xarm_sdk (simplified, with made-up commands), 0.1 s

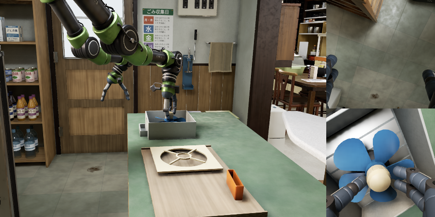R 576 105 87, 13 16 -98, 61 76 20, 39, tips 0 -29 146, 12 27 147, -12 28 147. L 442 594 67, 0 0 -100, -100 0 0, 126, tips 0 75 145, 12 -74 147, -12 -74 147. Base. Camera 65 -1089 427, 36 90 -24, 93 -37 2
right.set_servo_cartesian([575.7, 105.5, 86.9, 168.2, 0.3, 141.2])
right.set_gripper_position(266)
right.move_thumb(0.0, -28.9, 145.6)
right.move_index(11.5, 27.5, 146.8)
right.move_middle(-11.5, 27.9, 146.8)
left.set_servo_cartesian([442.0, 593.6, 67.4, 179.9, -0.1, -90.0])
left.set_gripper_position(850)
left.move_thumb(0.0, 75.2, 145.4)
left.move_index(11.5, -74.1, 146.5)
left.move_middle(-11.5, -74.1, 146.5)
base.move(0.0, 0.0, 0.0)

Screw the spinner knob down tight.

right.set_servo_cartesian([574.7, 103.8, 87.7, 168.9, 0.4, 162.7])
right.set_gripper_position(263)
right.move_thumb(0.0, -28.5, 145.5)
right.move_index(11.5, 26.8, 146.7)
right.move_middle(-11.5, 27.7, 146.8)
left.set_servo_cartesian([442.1, 593.7, 67.4, 179.9, 0.0, -90.0])
base.move(0.2, 0.0, 0.0)
